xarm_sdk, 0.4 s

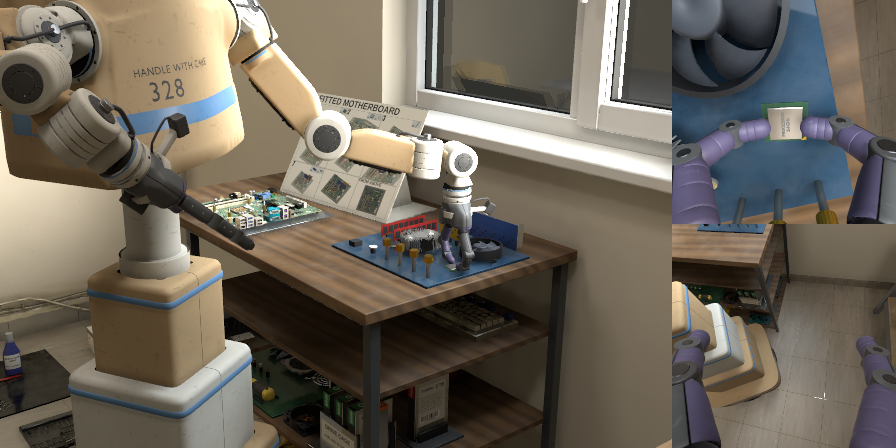R 324 -312 315, 19 74 -65, 93 -35 -12, 126, tips 0 -74 146, 0 74 147. L 435 453 7, 1 0 -100, 69 -73 1, 23, tips 0 21 130, 0 -18 130. Base. Camera 921 -1224 651, -39 87 -30, 91 41 -1
right.set_servo_cartesian([324.4, -312.3, 314.7, -169.5, -48.7, 61.6])
right.set_gripper_position(850)
right.move_thumb(0.0, -74.4, 146.1)
right.move_index(0.0, 73.6, 146.7)
left.set_servo_cartesian([435.3, 453.5, 6.6, 179.7, -0.6, 43.5])
left.set_gripper_position(154)
left.move_thumb(0.0, 21.2, 130.0)
left.move_index(0.0, -18.3, 130.4)
base.move(0.0, 0.0, 0.0)

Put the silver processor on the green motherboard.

right.set_servo_cartesian([324.4, -312.4, 314.7, -169.6, -48.7, 61.6])
left.set_servo_cartesian([435.1, 453.8, 20.3, 179.7, -0.5, 43.5])
left.set_gripper_position(55)
left.move_thumb(0.0, 17.5, 128.8)
left.move_index(0.0, -13.2, 128.3)
